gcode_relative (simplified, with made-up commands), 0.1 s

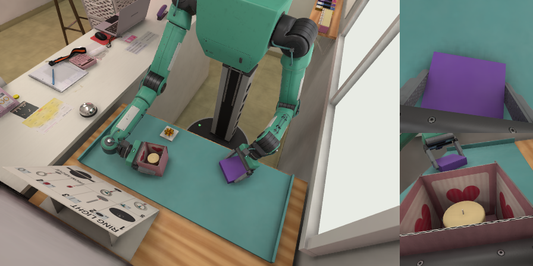R 621 -45 51, -31 91 -27, 94 33 1, 101. L 463 253 34, 46 -38 -80, -63 -77 0, 106. Base. Camera 924 301 900, -52 -26 -82, -52 85 6

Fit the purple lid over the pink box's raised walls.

T1 G91 G1 X0.0 Y0.0 Z0.0 A0.0 B0.0 C0.0 S99.9
T2 G91 G1 X-0.1 Y1.0 Z1.9 A0.0 B0.0 C0.0 S104.2
